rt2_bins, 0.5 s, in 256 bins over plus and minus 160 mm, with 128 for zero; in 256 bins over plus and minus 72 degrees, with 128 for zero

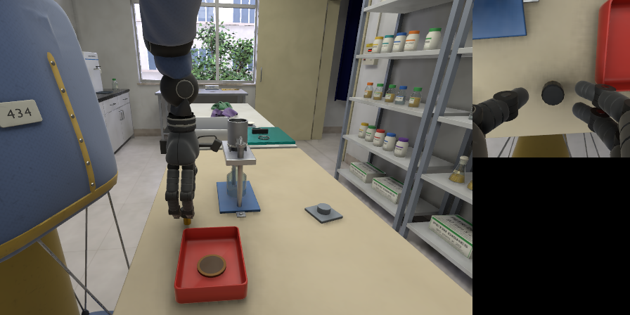R 397 94 60, 0 0 -100, 21 -98 0, 57, tips 0 -40 177, 15 39 178, -15 39 178. Base. Camera 626 -398 368, -20 92 -34, 97 22 2

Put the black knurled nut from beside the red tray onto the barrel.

0 128 128 118 128 128 128 198 128 132 126 128 126 127 128 125 127 128 128 128
